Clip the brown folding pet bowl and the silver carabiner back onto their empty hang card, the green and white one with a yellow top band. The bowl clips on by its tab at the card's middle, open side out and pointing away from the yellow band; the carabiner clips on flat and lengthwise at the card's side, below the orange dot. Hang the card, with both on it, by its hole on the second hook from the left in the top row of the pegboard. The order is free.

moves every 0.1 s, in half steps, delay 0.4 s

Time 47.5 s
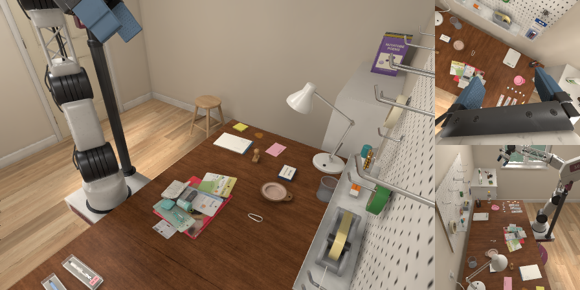C536 R460525357559578483501477403094e348519495

hold
R503510508500500498500
R507526521503498492496
R512546540504496486500
R518562555506494483494
R521570568507494481500
R522578570507494479497
R522578570507494479500
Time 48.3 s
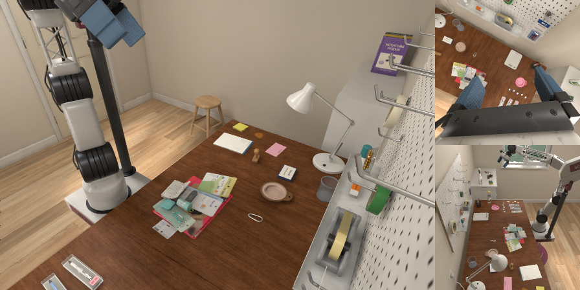C536 R462531362564576485502479402090e346520499

R522580570509494481500
R522578570509496481500
R520578570509496481495
R520578570508498483500
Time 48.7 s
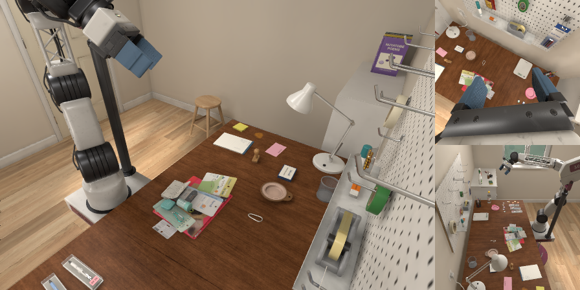C536 R466547377575565491503483401085e337523507

R521580568510500485497
R521578568512502488500
R520580570512502490500
R520578570511502492500
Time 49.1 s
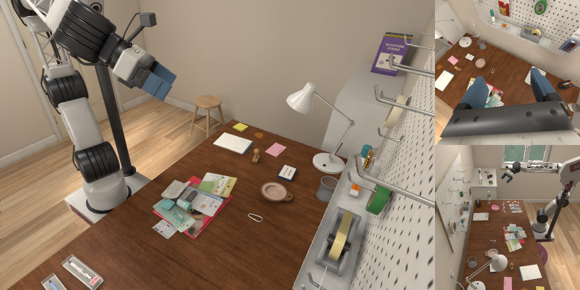C536 R471564392583555497503489401080e329528513

R521580568511504492495
R519578567511506493500
R519582567511508495497
R519580567511508495500
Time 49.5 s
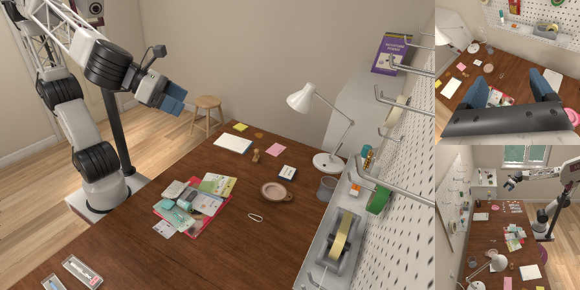C536 R475579405587549499501496400077e322530513

R521582568510508497500
R519580567510508501500
R519582567510508503495
R519582567509510505500
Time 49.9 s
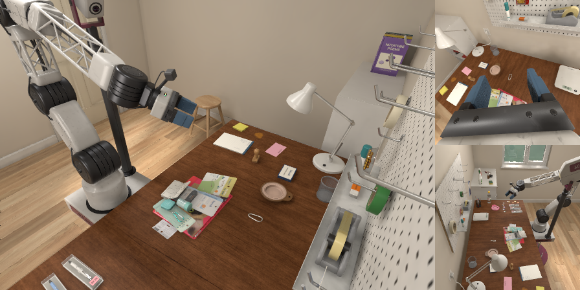C536 R480599421590544498495506400069e311534507

R519582567509510505500
R519582567507510507500
R519584565507512509495
R517584565507512511500
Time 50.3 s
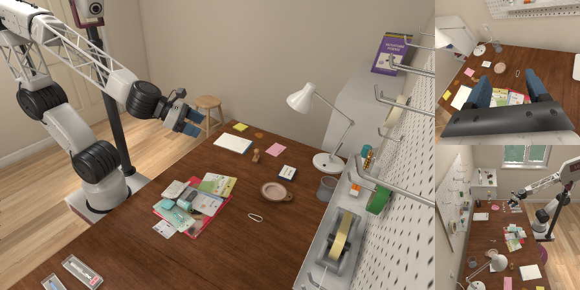C536 R485617436589546495488513402064e307536496

R517584567504512513492
R519582567502512514500
R519582565502512516491
R517584565502512516500
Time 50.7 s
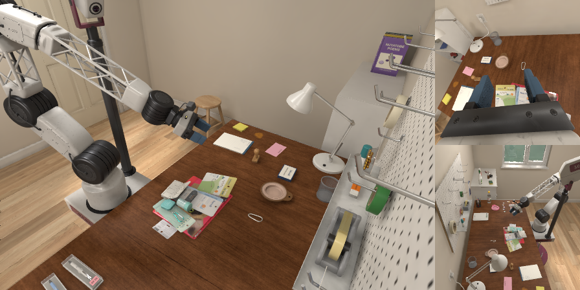C536 R489635450585552490478517404059e310538482

R517586567499510518492
R517586567499510520500e616470480
R517584565499512522491
R518586561497512520500
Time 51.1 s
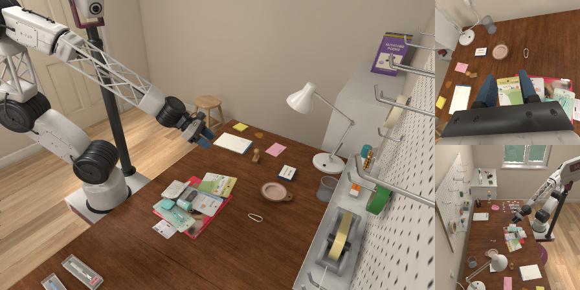C536 R493653465577562483467515407042e324536471

R518590557497510520493
R522594548497508518500
R523600536498506514500
R525598520499506510500
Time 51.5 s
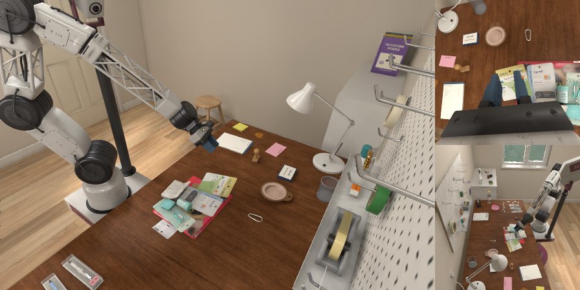C536 R496671479565572475457507410025e350530469

R525596508499504506496
R522582499
R517560494
R511536495
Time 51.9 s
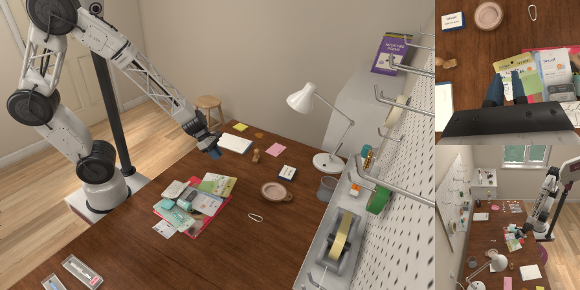C536 R501692487555578470452501412018e376534475

R505518497
R502506498
hold
hold
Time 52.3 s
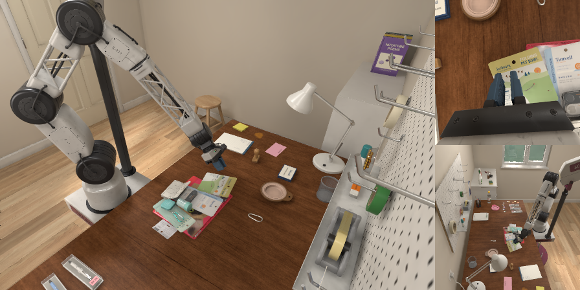C536 R505706486554578470451500413014e388541478

R500502500500500502500
R498520502
R497540504496500501500
R497556506493500503500
R495562505493500503500
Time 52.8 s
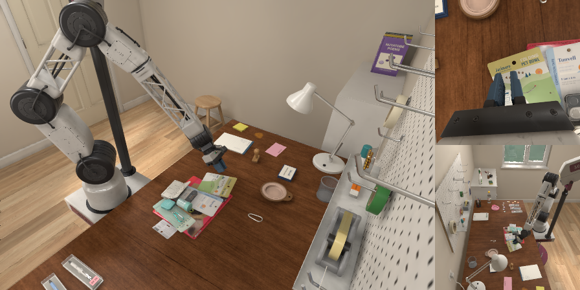C536 R505707486554579470451500413014e389542478

R497550504
R498532502
R500520502
R501518504
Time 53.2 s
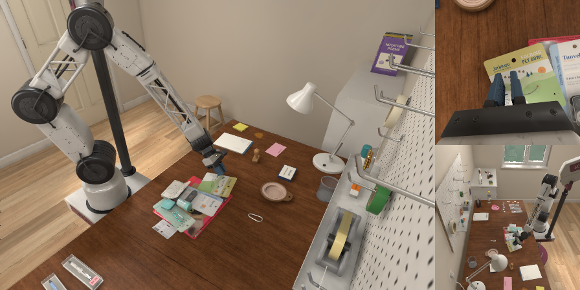C536 R505716487552579467451496413014e396548481

R508510517
R514504530
R521506539502500500500
R524506544
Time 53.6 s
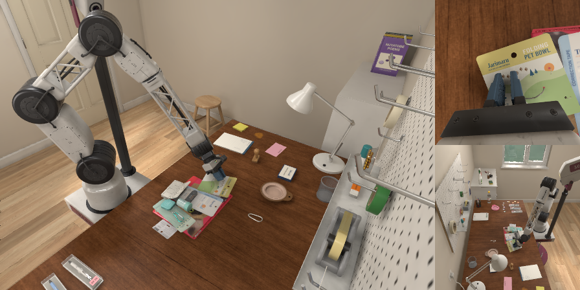C536 R504723487552578466451495413014e399551482

R522506546502500498500
R522506546504500499500
R522506548
R522506546
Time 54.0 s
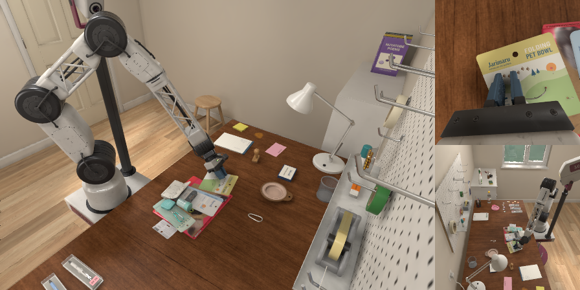C536 R508724494552579467451496413014e404552485

R522506546502498498500
R524506546
R522506542502500498500
R519506537
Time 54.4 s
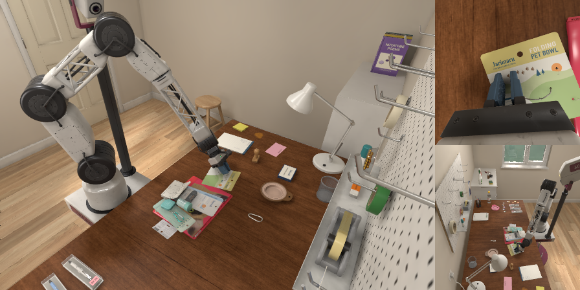C536 R512724503553579468451498413014e407553488

R514506526502500500500
R508506513
R503506505
hold
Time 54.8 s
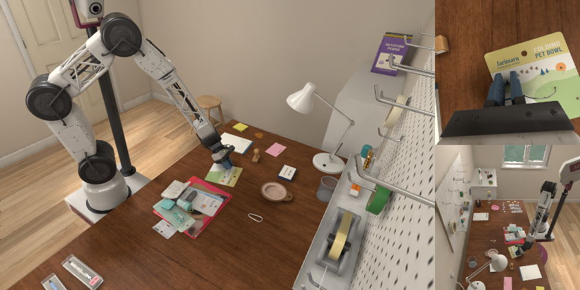C536 R516724512554579469451499413013e411554493

hold
R500506500
R500502500
R500486500
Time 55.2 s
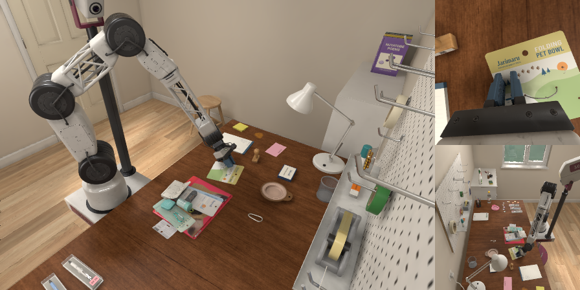C536 R518724515554579470451500413014e413554494

R500462498
R506436485
R511426465498502498505
R521446438497502495500
R529474413497502495509
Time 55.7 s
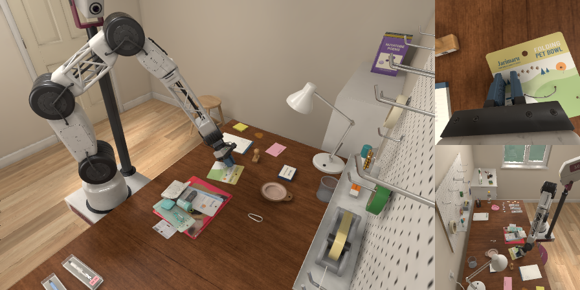C536 R518721515554579470452500413014e411552493

R532492402497504495500
R532496400497504493509
R532496400497504493500
R532498400495504493504
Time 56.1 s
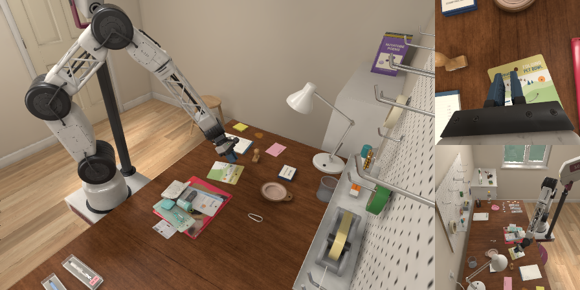C536 R522710506555577469451500413014e406547489

R532498400495504493500
R532498400495502493504
R532496400495502493500
R532498400497504493503
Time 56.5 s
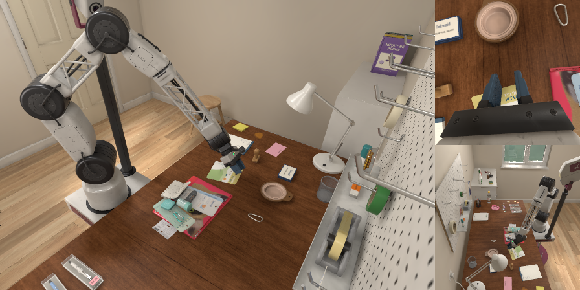C536 R529709481557574465448500415031e405549480

R532500400497504493500
R532498400495504493504
R532498400495504493500
R532498402497502493504
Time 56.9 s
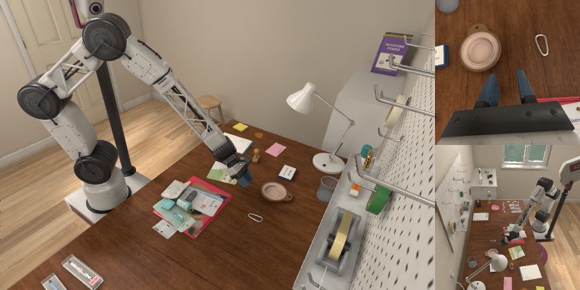C536 R536708459560570462446500416038e406553474

R531506407497502493500
R526518419497504495500
R517530450
R507534479498500498500
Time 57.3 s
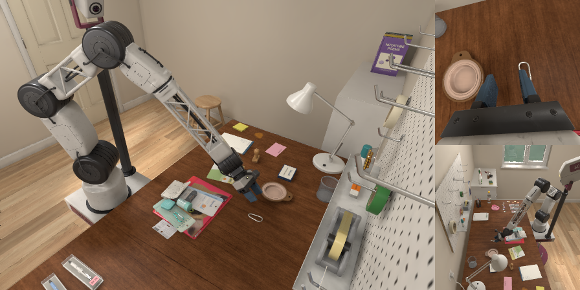C536 R543708438562566459445500417046e408558468

R503526494
R500514498
hold
R500502500
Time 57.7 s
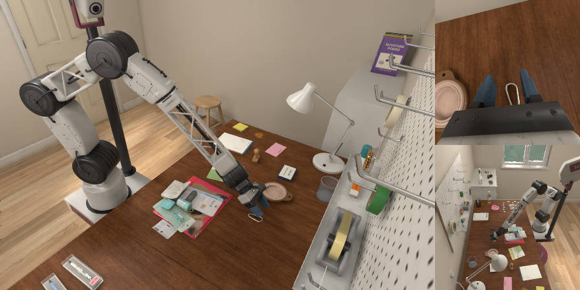C536 R547713426563564457443500418046e412565464

hold
hold
R499514504
R497528506
